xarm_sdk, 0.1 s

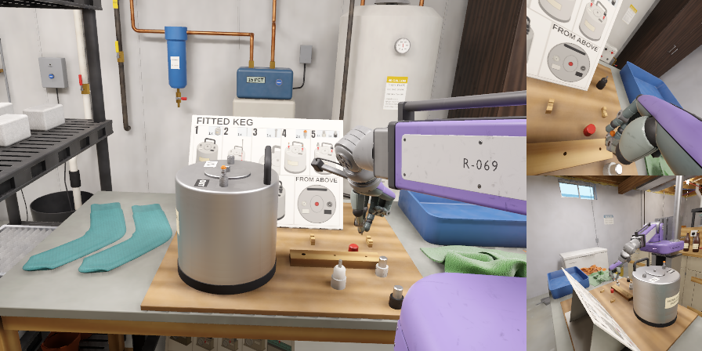R 608 163 104, 0 1 -100, 85 -52 0, 0, tips 14 41 121, 24 60 122, 6 53 121, -8 29 66, -17 31 58. Base. Camera -218 324 490, 94 7 -32, 8 -100 3
arm.set_servo_cartesian([607.7, 162.8, 104.0, 180.0, -0.5, 58.5])
arm.set_gripper_position(0)
arm.move_thumb(14.2, 41.3, 121.3)
arm.move_index(23.7, 60.0, 122.4)
arm.move_middle(6.0, 52.6, 121.3)
arm.move_ring(-7.9, 29.2, 66.3)
arm.move_little(-16.8, 31.0, 58.4)
base.move(0.0, 0.0, 0.0)

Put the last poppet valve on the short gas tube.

arm.set_servo_cartesian([613.4, 191.2, 155.1, 179.5, -0.4, 59.5])
arm.move_thumb(15.2, 45.4, 120.2)
arm.move_index(22.8, 56.9, 121.4)
arm.move_middle(6.0, 52.3, 121.7)
arm.move_ring(-8.1, 29.4, 64.6)
arm.move_little(-16.5, 30.9, 59.5)
base.move(0.0, -0.2, 0.0)
